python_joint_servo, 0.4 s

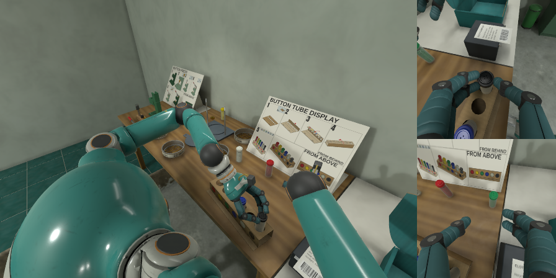R joints 94 109 -52 133 81 -55 134, 520 -283 160, 65 18 -74, 28 -96 1, 55, tips 0 -37 145, 12 36 147, -12 36 147. L joints 122 32 -75 116 -118 54 -45, 385 -219 112, 20 -69 -69, -97 -24 -5, 22, tips 0 20 145, 12 -20 146, -12 -19 147. Torso joints 349. Base. Camera 71 -423 646, 48 67 -57, 79 -61 -6
right.servo_j([1.640, 1.902, -0.902, 2.315, 1.417, -0.958, 2.342])
right.gripper.move(0.055)
right.move_thumb(0.000, -0.037, 0.145)
right.move_index(0.012, 0.036, 0.147)
right.move_middle(-0.012, 0.036, 0.147)
left.servo_j([2.128, 0.551, -1.308, 2.026, -2.063, 0.938, -0.786])
left.gripper.move(0.022)
left.move_thumb(0.000, 0.020, 0.145)
left.move_index(0.012, -0.020, 0.146)
left.move_middle(-0.012, -0.019, 0.147)
torso.move(0.349)
base.move(0.000, 0.000, 0.000)

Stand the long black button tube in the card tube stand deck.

right.gripper.move(0.056)
right.move_index(0.012, 0.035, 0.147)
left.servo_j([2.074, 0.536, -1.340, 2.029, -2.142, 0.927, -0.769])
left.gripper.move(0.007)
left.move_thumb(0.000, 0.013, 0.142)
left.move_index(0.012, -0.015, 0.144)
left.move_middle(-0.012, -0.012, 0.145)
